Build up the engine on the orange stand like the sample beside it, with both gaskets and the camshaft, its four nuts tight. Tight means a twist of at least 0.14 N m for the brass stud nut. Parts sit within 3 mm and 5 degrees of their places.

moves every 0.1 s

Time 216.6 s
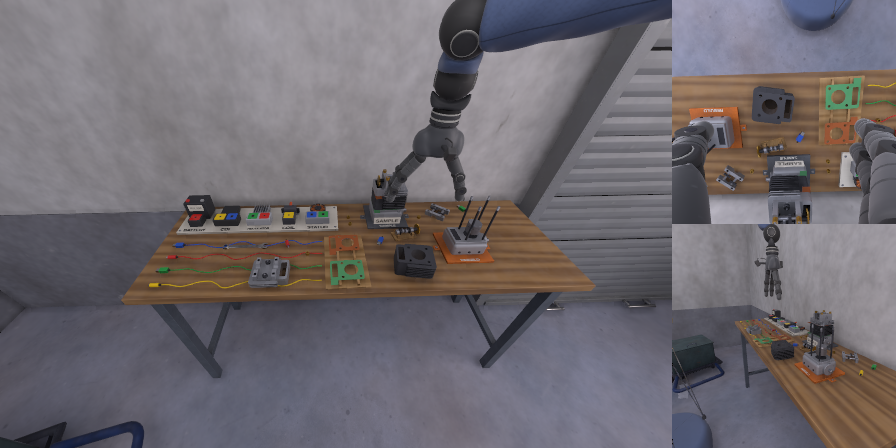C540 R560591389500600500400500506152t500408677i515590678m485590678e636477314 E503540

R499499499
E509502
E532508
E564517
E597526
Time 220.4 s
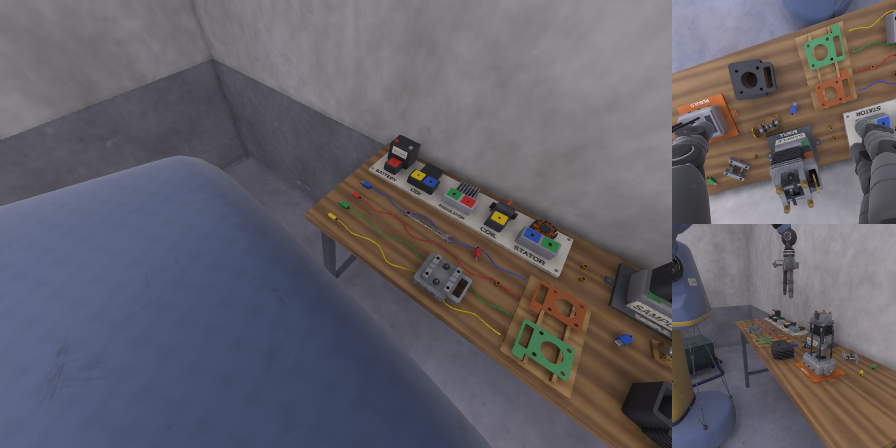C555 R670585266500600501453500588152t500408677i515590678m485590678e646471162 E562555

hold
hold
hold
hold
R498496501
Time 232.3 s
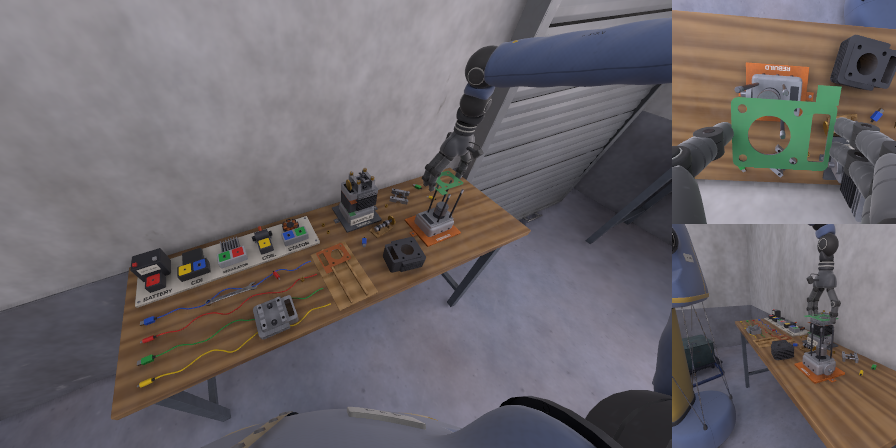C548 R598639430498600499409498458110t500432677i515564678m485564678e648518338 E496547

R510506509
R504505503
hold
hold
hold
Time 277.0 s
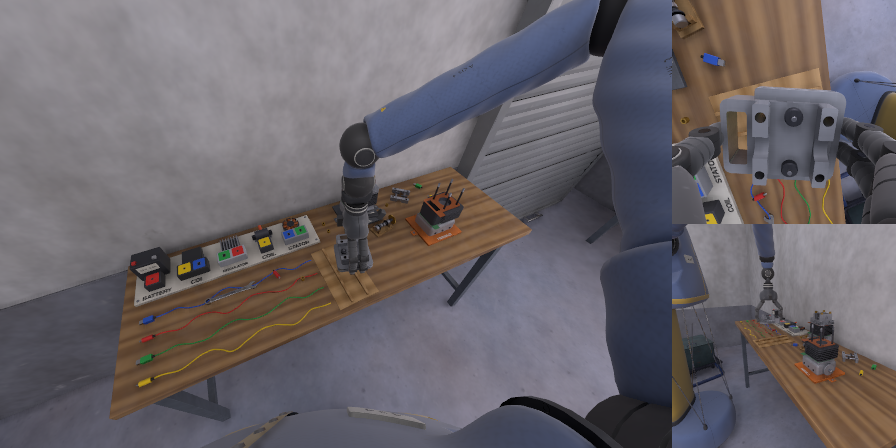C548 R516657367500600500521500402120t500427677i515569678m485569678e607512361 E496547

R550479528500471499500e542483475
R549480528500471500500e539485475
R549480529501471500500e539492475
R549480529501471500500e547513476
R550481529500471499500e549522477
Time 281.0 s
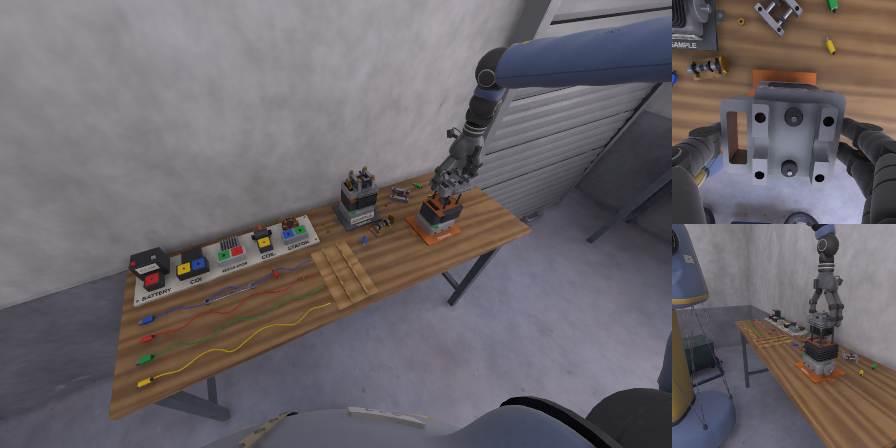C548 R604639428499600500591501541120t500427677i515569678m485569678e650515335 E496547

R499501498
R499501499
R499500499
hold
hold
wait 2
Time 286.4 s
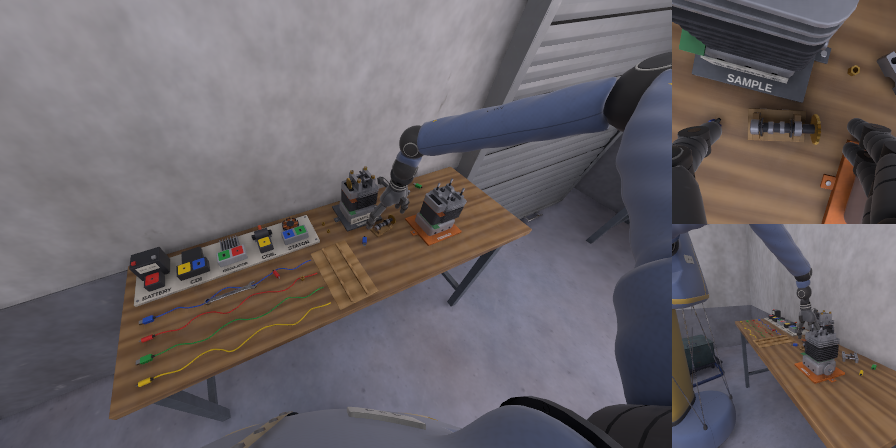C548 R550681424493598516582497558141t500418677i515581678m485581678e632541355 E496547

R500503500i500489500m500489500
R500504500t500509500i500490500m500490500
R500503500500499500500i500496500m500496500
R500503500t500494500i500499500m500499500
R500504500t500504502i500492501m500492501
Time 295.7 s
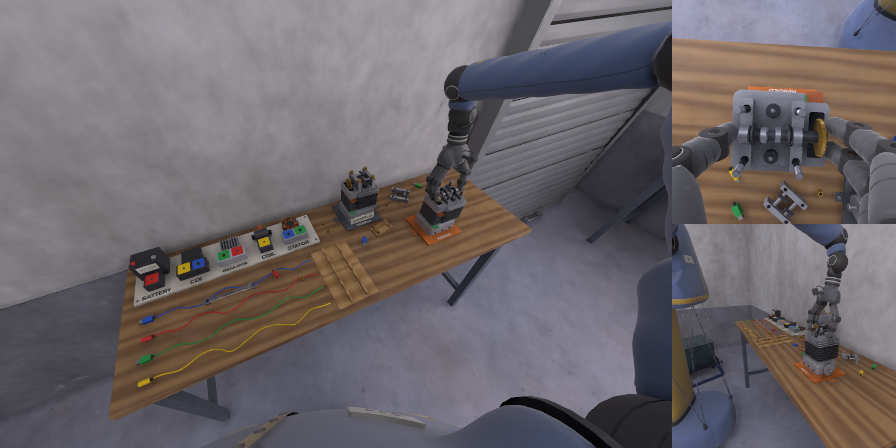C548 R602651427507598480408499460100t500435677i515557678m485557678e634523350 E496547

Rt500499500
hold
hold
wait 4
R499495499
R499489498
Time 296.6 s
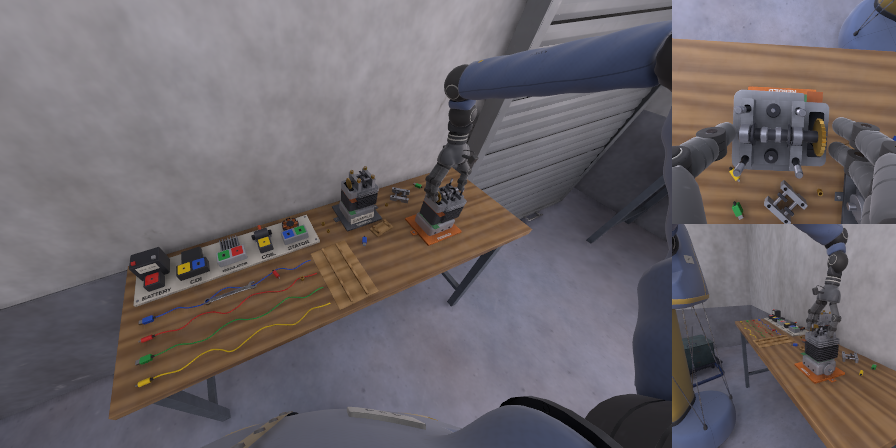C548 R602650427508598480408499460108t500434677i515564678m485564678e634523350 E496547

R499479498
R499468499
R496467504
R492475509500500500500e483487507
R488488517e470488515
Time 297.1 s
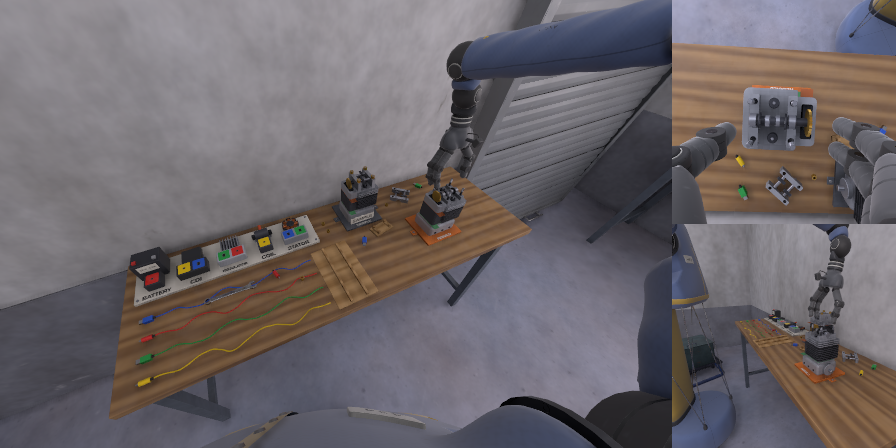C548 R600636430507598481408499460108t500434677i515564678m485564678e632516349 E496547

R484502524e463500522
R480517531500501500500e460517527
R478529535501502500500
R477536536503508500500
R478540534506517501500
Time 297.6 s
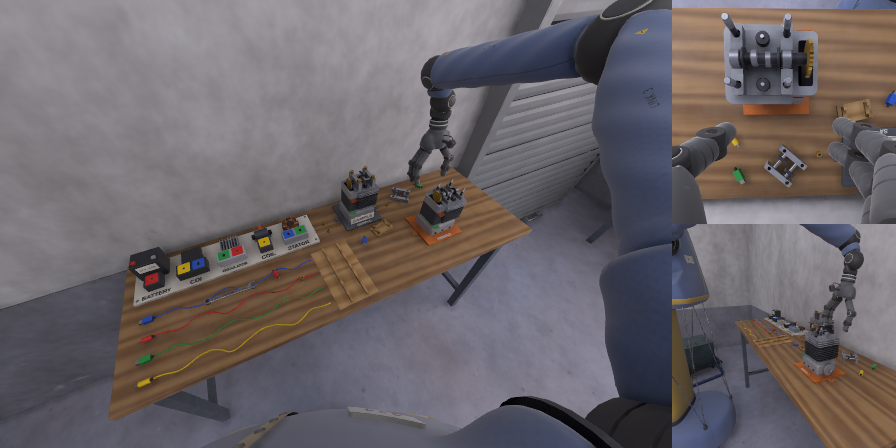C548 R589650448505598481405498469108t500434677i515564678m485564678e612524362 E496547

R479542532508522501500
R481541528508522500500
R481541528508522500500
R481544528509523500500
R483543525508521499500
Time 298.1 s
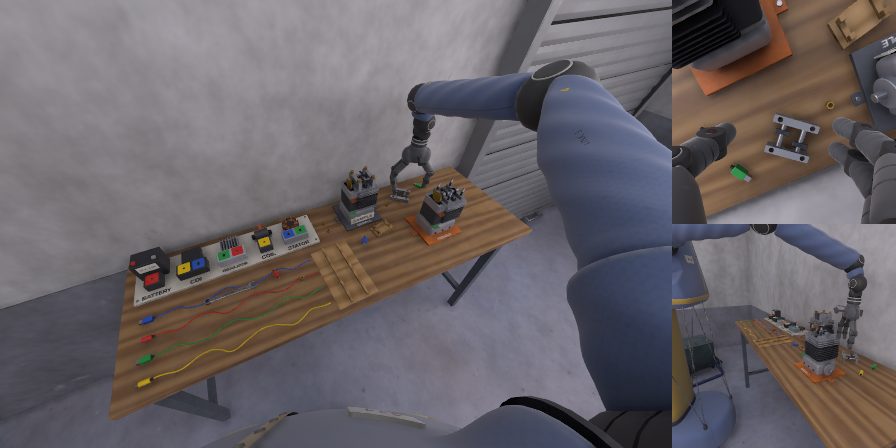C548 R579674465499600493401500511108t500434677i515564678m485564678e602547369 E496547

R486538520507518498500
R490530513506514499500
R495521506505509499500
R499512501503505499500
R499504499
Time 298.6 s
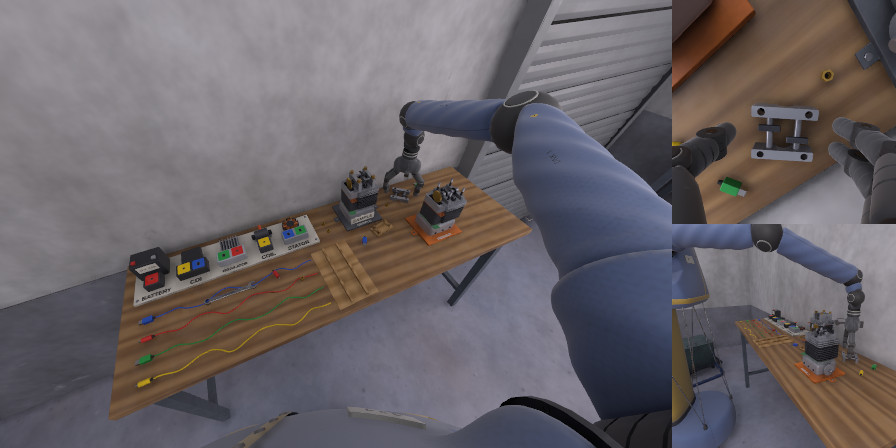C548 R575688471500600500404500529108t500434677i515564678m485564678e596561370 E496547

hold
hold
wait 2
R500498498
R500498497
hold
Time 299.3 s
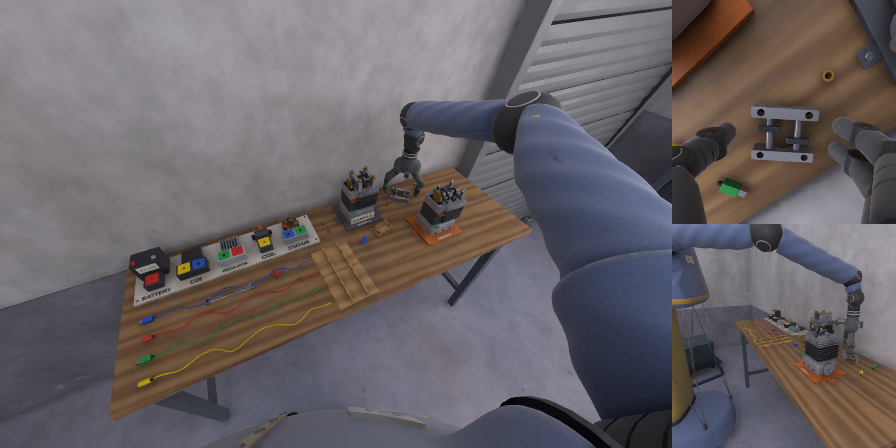C548 R575688471500600500404500529108t500434677i515564678m485564678e597561370 E496547

hold
hold
R499499499t500505500i500499500m500499500
R499501499t500508500i500497500m500497500
R499503498t500504500
R499504498t500502500
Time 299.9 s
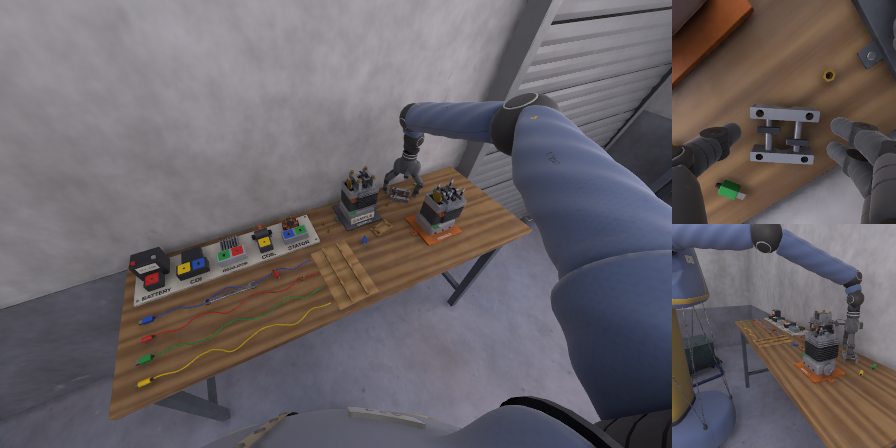C548 R575689471500600500404500529100t500440677i515562678m485562678e597562370 E496547

R499504499t500506500i500495500m500494500
R499504499t500512500i500490501m500490501
R499504498t500497500i500498500m500499500
R500504498t500494500m500502500
R500503499
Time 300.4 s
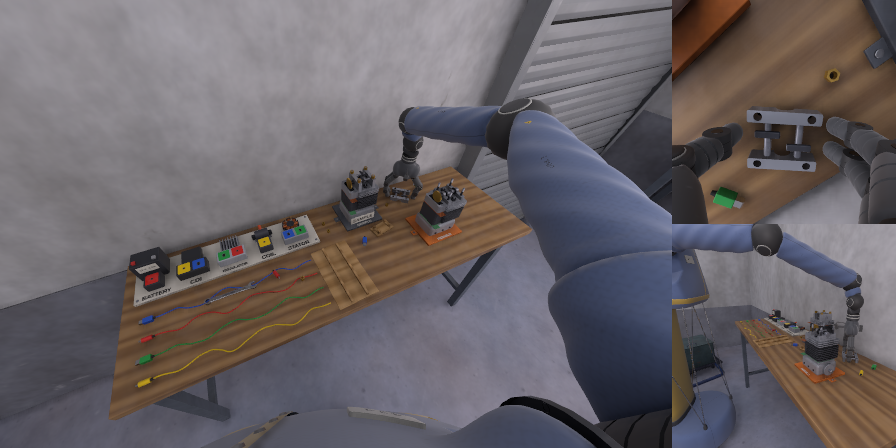C548 R575693471500600500404500529096t500440677i515558678m485558678e596564370 E496547

R499503499
R498503498
Ri500501500
R499499498
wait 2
Rt500505500i500495500m500495500
hold
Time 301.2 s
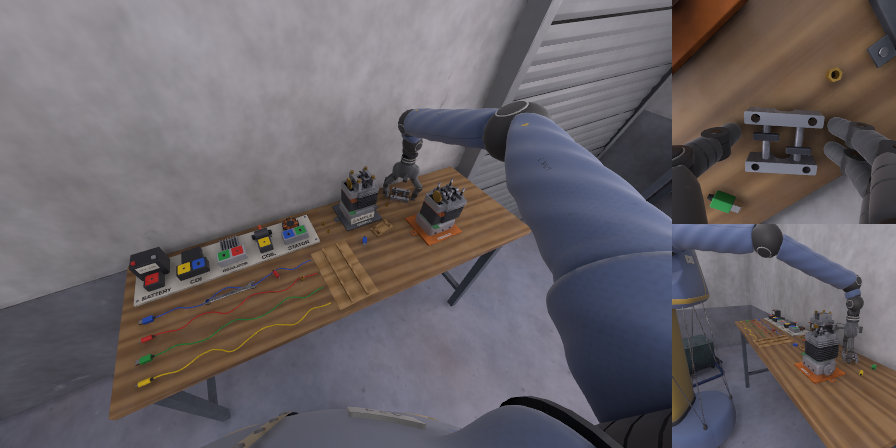C548 R575694471500600500404500529094t500441677i515557678m485558678e595565370 E496547

Ri500495500
Rt500502500i500495500m500495500
Ri500495500m500495500
Rt500502500i500495500m500495500
Rt500504500i500495500m500495500
Rt500504500i500495500m500495500
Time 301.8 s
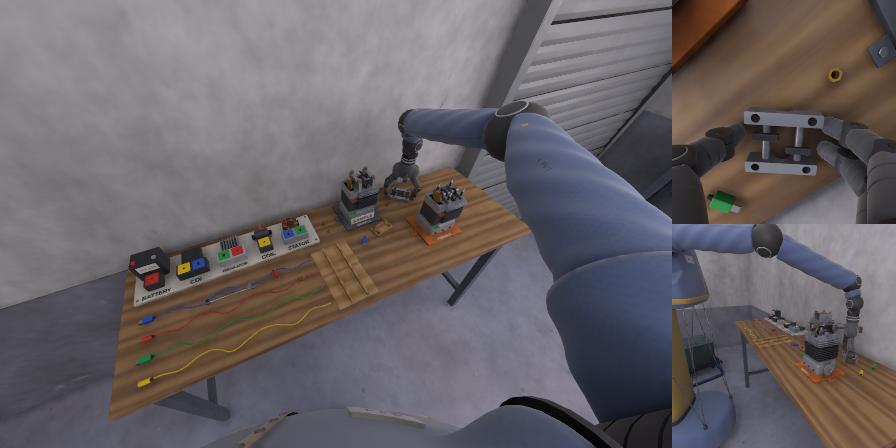C548 R575694471500600500404500529082t500445677i515550678m485550678e595565370 E496547

Rt500505500i500501500m500495500
Rt500505500i500502500m500495500
Rt500505500m500495500
Rt500505500i500501500m500495500
Rt500505500m500495500
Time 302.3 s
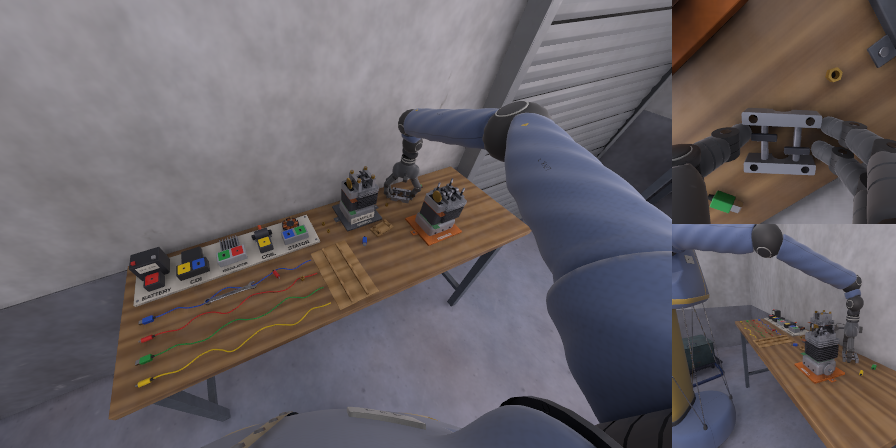C548 R575694471500600500404500529072t500452677i515550678m485543678e595565370 E496547

Rt500499500m500495500
Rt500501500i500499500m500499500
Rt500507499i500495500m500495499
Rt500514498i500490499m500492498
Rt500517497i500488499m500489498
R500497498m500489498
R500490498t500516497i500487499m500487498
R499481498500502500500
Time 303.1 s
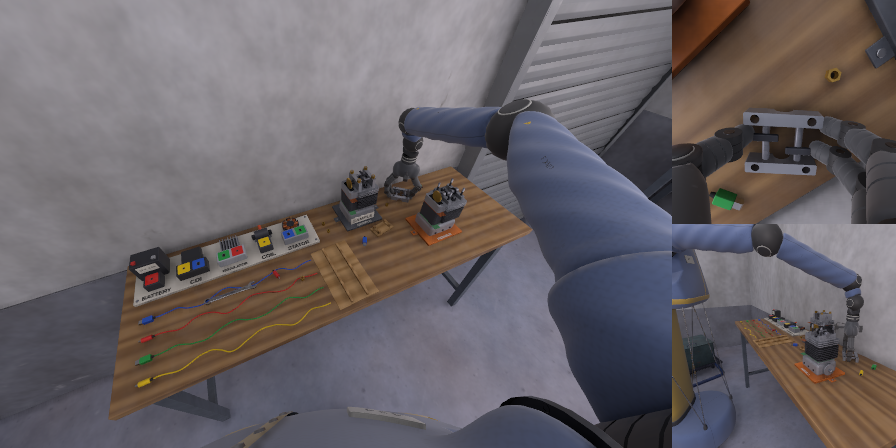C548 R575693471500600500404500529067t500455676i515548678m485541678e596565370 E496547

R500469497500506500500
R503458495500509500500
R506448490500513500500e518473494
R509442485500516500500e525469491
R513442480499517501500e530470488
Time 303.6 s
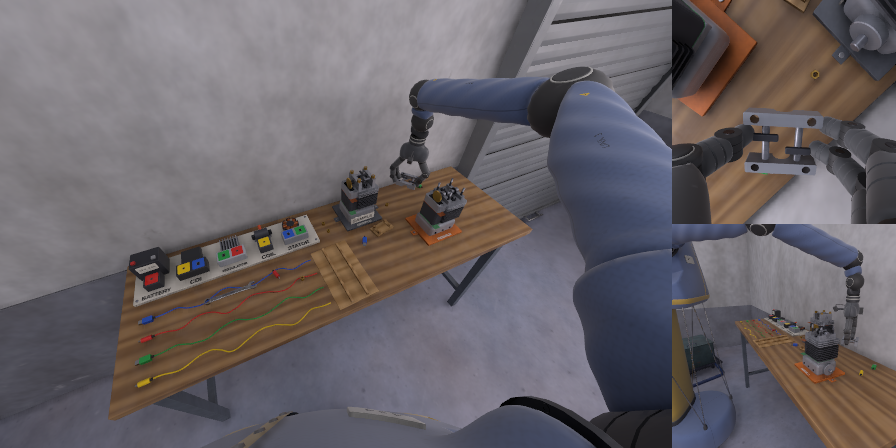C548 R578666467500600501414499550067t500455676i515548678m485540678e609549366 E496547

R517443475499517500500e532470485
R520446470499517500500e534465481
R524450466499518500500e537468477
R527455462499518500500e540476473
R529459459498517500500e539479471
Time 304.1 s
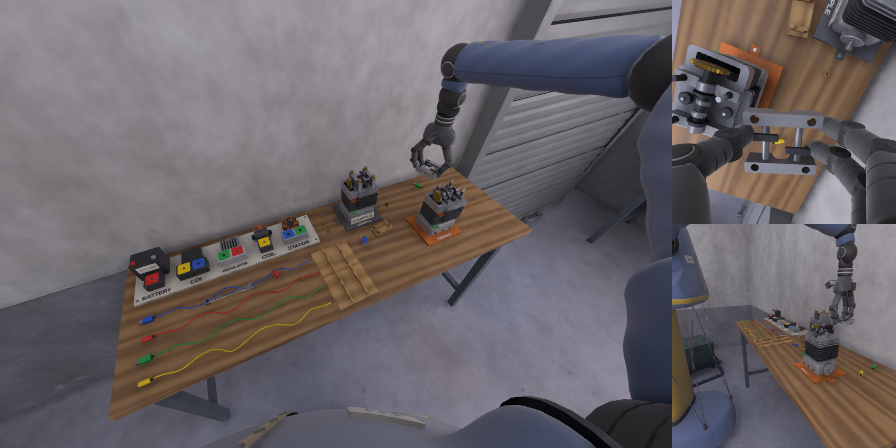C548 R592640449500600501435499576067t500455676i515548678m485540678e633531352 E496547

R530466457498516501500e537479470
R529474458498516501500e535482469
R526486462499514500500e528483472
R522497468499511500500e522492478
R514506479498508500500e513501488
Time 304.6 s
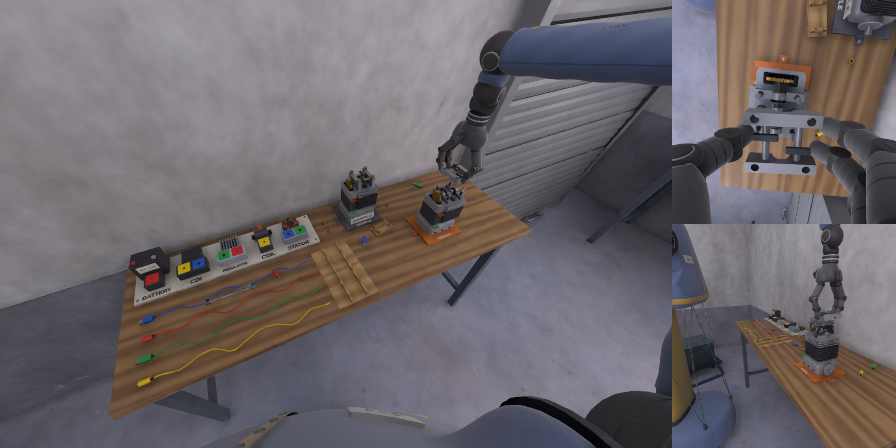C548 R606632430499600501456499590067t500455676i515548678m485540678e652521335 E496547

R506510490499505500500
R500507496
hold
hold
hold
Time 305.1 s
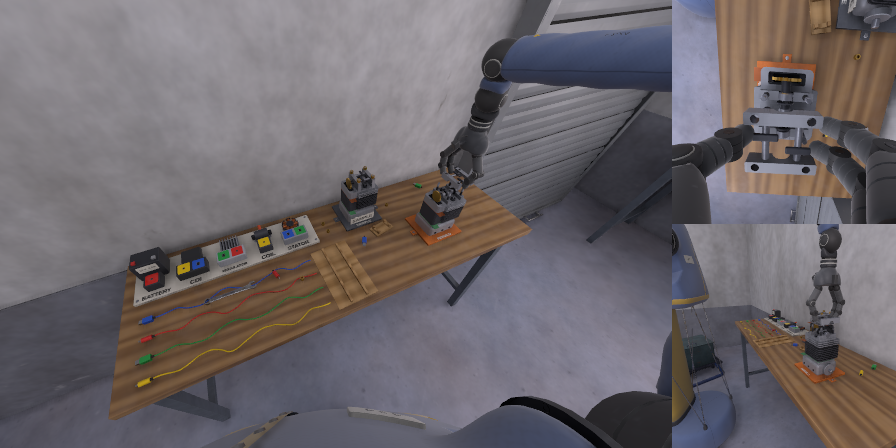C548 R607635429499600500459500591067t500455676i515548678m485540678e654522334 E496547

hold
hold
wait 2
R499498499
hold
hold
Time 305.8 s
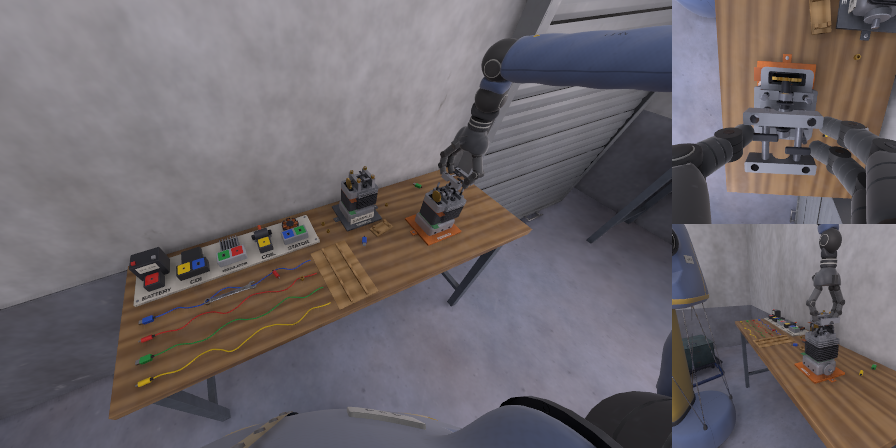C548 R607635429499600500459500591067t500455676i515548678m485540678e654522334 E496547

R493498498500501499500
R488499496500501498500
R489502496
R492504498
R496504499
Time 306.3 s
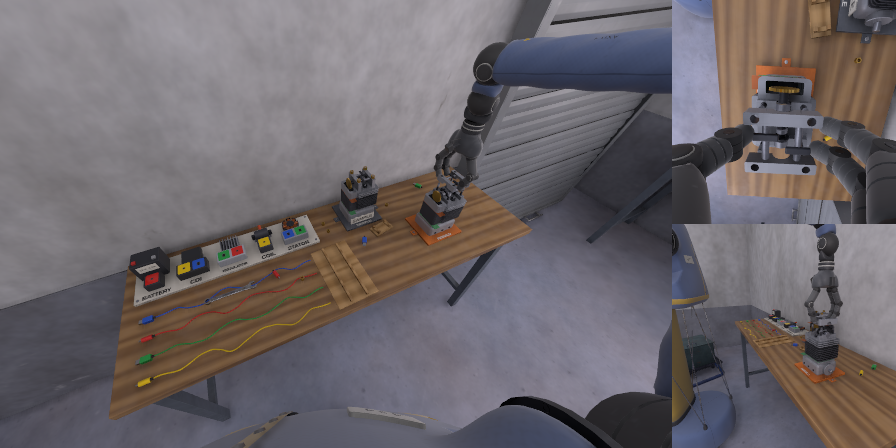C548 R603637428501600500459501591067t500455676i515548678m485540678e652523335 E496547

R498503499
R499501498
hold
hold
hold
R499498499501500499500
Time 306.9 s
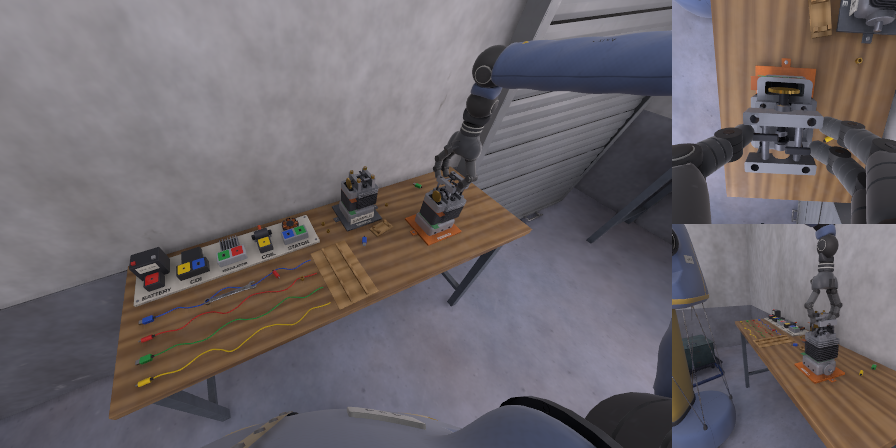C548 R603639428501600500459501591067t500455676i515548678m485540678e652524336 E496547

R499499499
hold
R499500498
R499501499
R499501499
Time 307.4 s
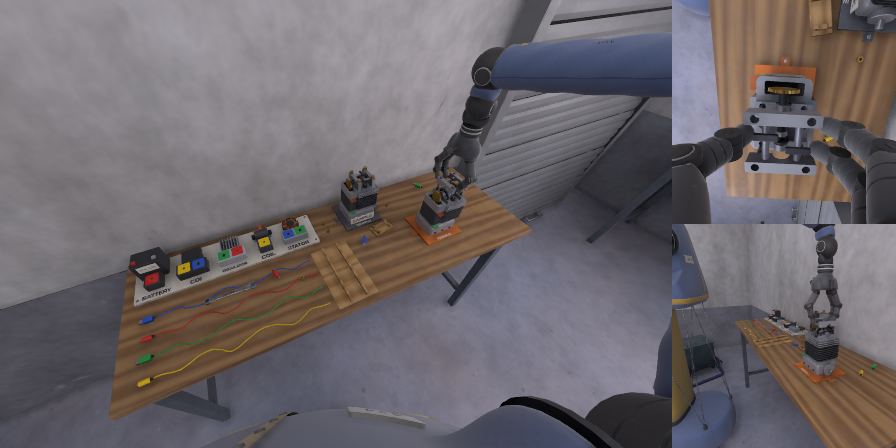C548 R603640428502600501459500591067t500455676i515548678m485540678e652524336 E496547

R499501499
R499502498
R499503498
hold
hold
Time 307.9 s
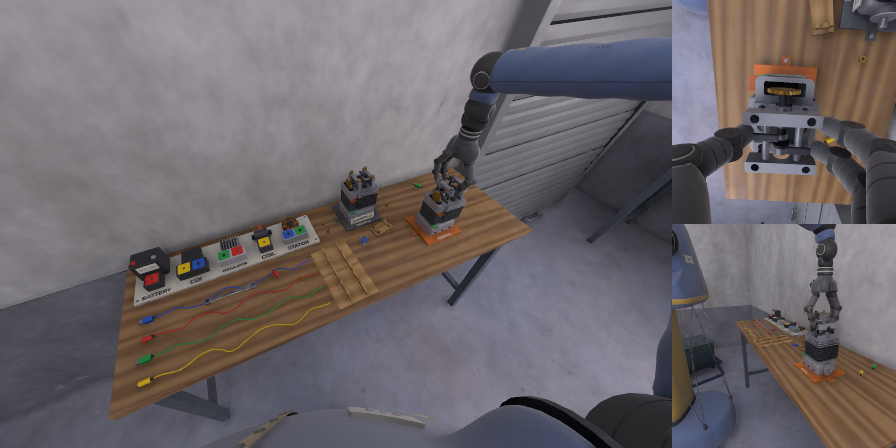C548 R603642428502600501459500591067t500455676i515548678m485540678e652525336 E496547

hold
hold
R499503498
R500508498
R500509499
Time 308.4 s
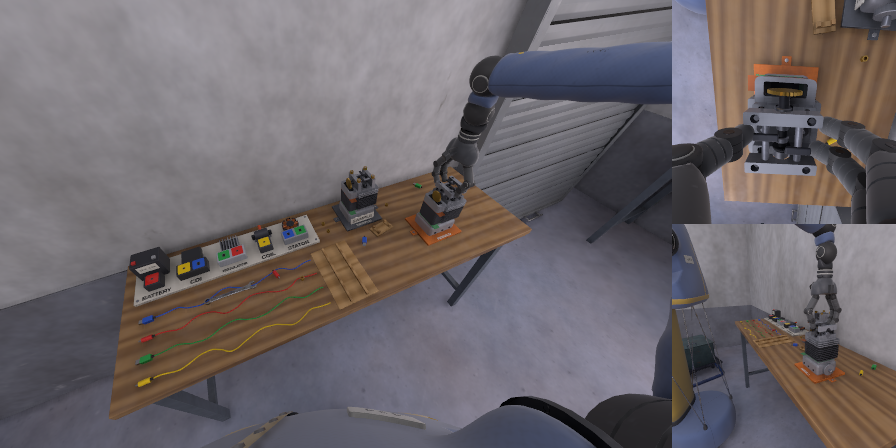C548 R603645428502600501459500591067t500455676i515548678m485540678e653526336 E496547

R499507499
R499506498
R499504498e498504503
R499502499e498501502
hold
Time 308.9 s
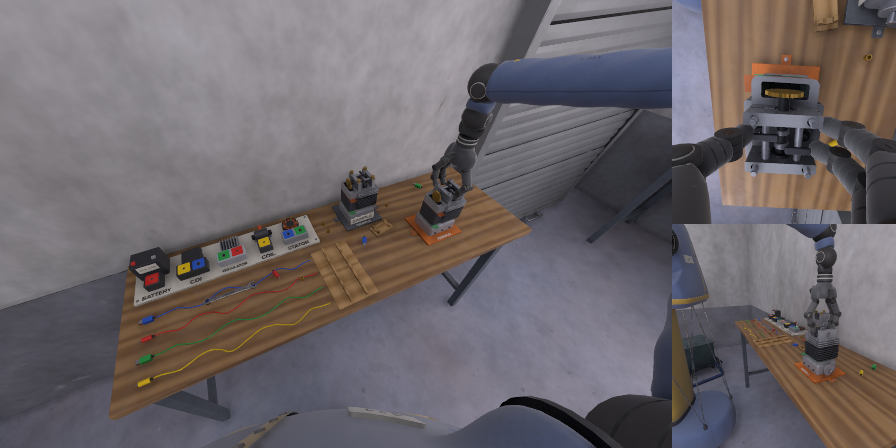C548 R603648428502600501459500591067t500455676i515548678m485540678e652528337 E496547

hold
R499499498
hold
R499499499
hold
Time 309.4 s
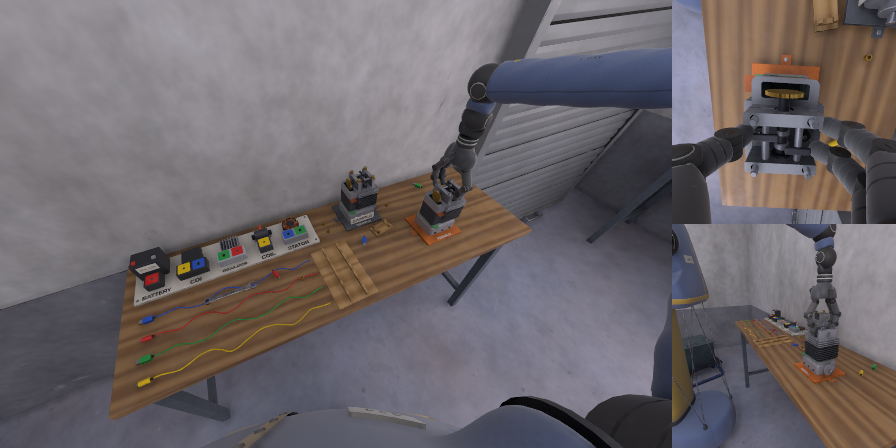C548 R603648428502600501459500591067t500455676i515548678m485540678e652528337 E496547

hold
Ri500488499m500488498
Rt500507501i500495501m500496501
Rt500487506i500510504m500516505
Rt500465504i500529503m500538503
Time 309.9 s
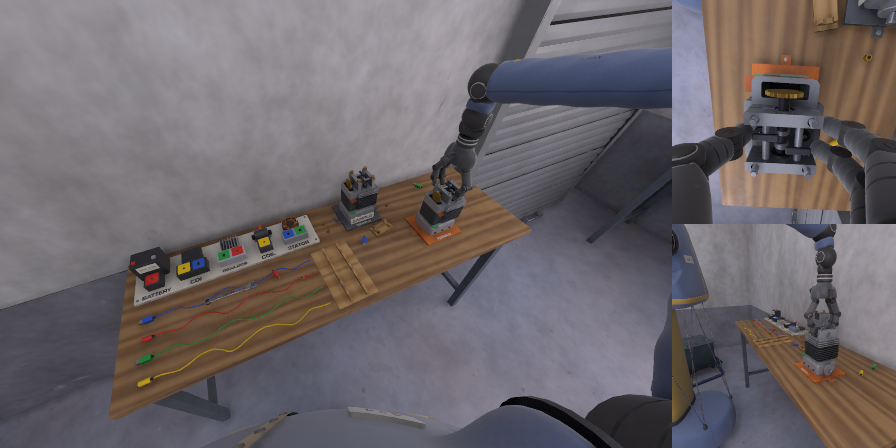C548 R603648428502600501459500591071t500454679i515550680m485543680e652528337 E496547

Rt500457499i500534500m500544499
Rt500466495i500526497m500531496
Ri500515497m500517496
Rt500496499i500510498m500509498
Rt500498499
